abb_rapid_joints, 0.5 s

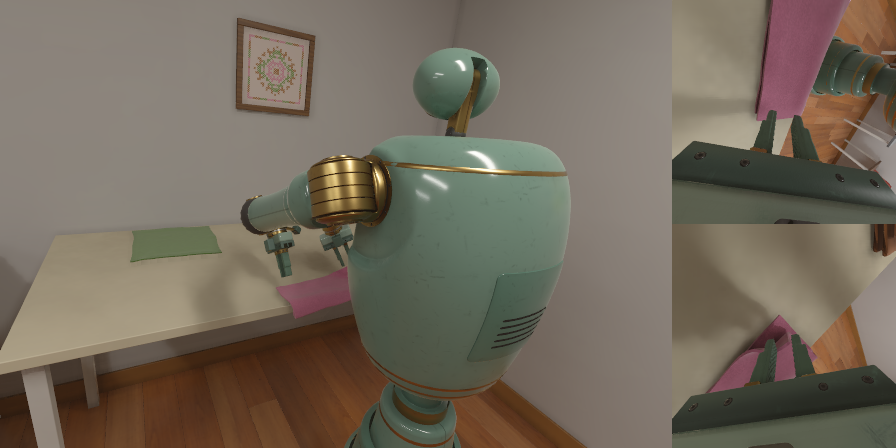R joints 86 -6 -120 41 135 -110 107, 511 -96 64, -23 -41 -89, -34 -82 46, 22. L joints 70 13 -74 45 133 -130 -5, 486 143 66, -52 -8 -85, -84 -9 53, 22. Torso joints 359. Base. Camera -410 534 564, 81 -50 -31, -49 -86 11
T_ROB_R: MoveAbsJ [85.7,-6.3,-120.0,41.2,134.6,-110.1,107.3], vmax, fine, tool0;
T_ROB_R: g_MoveTo 22.0;
T_ROB_L: MoveAbsJ [70.0,12.6,-73.9,44.8,132.9,-130.3,-5.1], vmax, fine, tool0;
T_ROB_L: g_MoveTo 22.0;
Set_torso [359.3];
Set_base [0.0,0.0,0.0];

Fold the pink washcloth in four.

T_ROB_R: MoveAbsJ [94.8,6.7,-113.6,68.1,127.9,-98.6,105.0], vmax, fine, tool0;
T_ROB_R: g_MoveTo 31.0;
T_ROB_L: MoveAbsJ [71.5,27.6,-72.8,74.7,126.8,-122.7,6.0], vmax, fine, tool0;
Set_base [0.1,0.0,0.0];
